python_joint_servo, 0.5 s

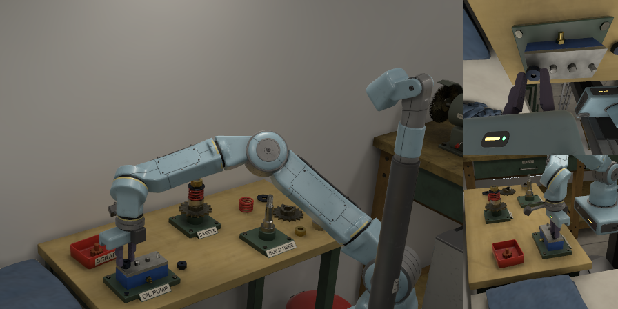R joints -24 52 46 70 -61 85 -143, 493 454 85, 1 1 -100, 13 -99 -1, 23. Torso joints 449. Base. Camera -824 1228 1029, 71 -58 -40, -61 -79 6
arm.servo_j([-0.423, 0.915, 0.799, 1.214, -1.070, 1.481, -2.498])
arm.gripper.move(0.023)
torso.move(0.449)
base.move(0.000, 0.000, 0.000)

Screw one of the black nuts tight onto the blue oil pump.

arm.servo_j([-0.544, 0.840, 0.548, 1.236, -0.824, 1.383, -1.562])
arm.gripper.move(0.000)
